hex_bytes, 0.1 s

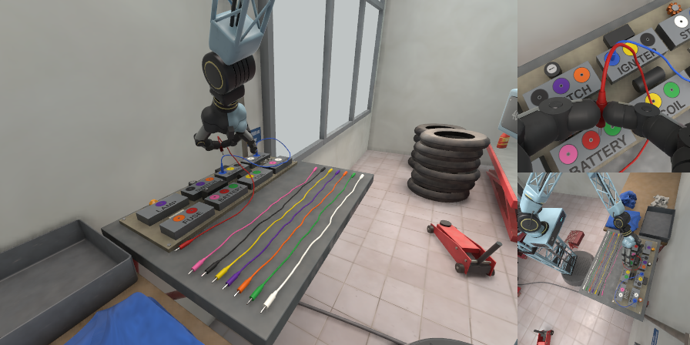R -123 208 709, -23 77 60, 93 -1 37, 2, tips 0 -15 158, 30 96 176, 0 10 160, -30 95 176. Base. Camera 378, -2 39 92, 100 5 0

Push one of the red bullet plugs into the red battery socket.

7787E188B7BF841841FF1800800800800800800800800800800800800800800800
